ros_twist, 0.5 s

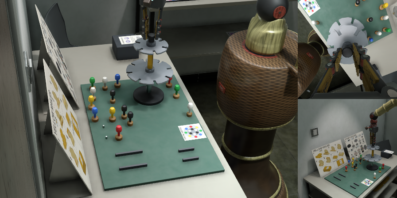R 536 -24 315, -1 0 -100, 86 -52 -1, 30. Base. Camera 1055 1434 1146, -27 -76 -60, -95 31 4

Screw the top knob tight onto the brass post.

twist: {linear: {x: 0.000, y: -0.001, z: -0.001}, angular: {x: -0.02, y: 0.00, z: -1.48}}
gripper: {position: 0.045}
cmd_vel: {linear: {x: 0.000, y: 0.000}, angular: {z: 0.000}}
